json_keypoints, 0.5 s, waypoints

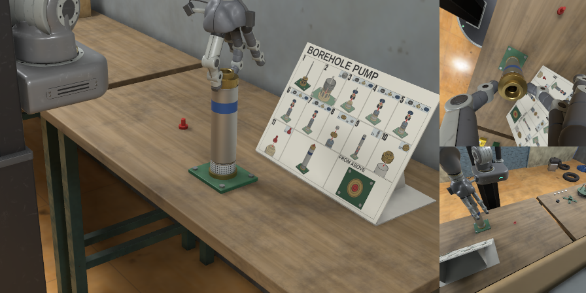R 393 -181 256, 0 0 -100, 92 40 0, 53, tips 0 -40 176, 30 119 162, 0 37 178, -30 116 165. Base. Camera -523 -1358 806, 55 71 -44, 80 -60 2
{"arm": {"points": [392.6, -180.7, 375.8, 359.0, -195.6, 255.8, 426.2, -166.0, 255.8], "thumb": [0.0, -39.8, 175.9], "index": [30.3, 119.2, 161.5], "middle": [0.0, 37.0, 178.0], "ring": [-30.3, 115.6, 164.7]}, "base": [0.0, 0.0, 0.000]}

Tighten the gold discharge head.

{"arm": {"points": [393.8, -181.9, 375.4, 369.7, -165.6, 255.4, 417.6, -198.0, 255.3], "thumb": [0.0, -18.8, 169.9], "index": [30.3, 104.3, 171.7], "middle": [0.0, 6.0, 168.0], "ring": [-30.3, 108.3, 169.3]}, "base": [-0.1, 0.0, 0.000]}
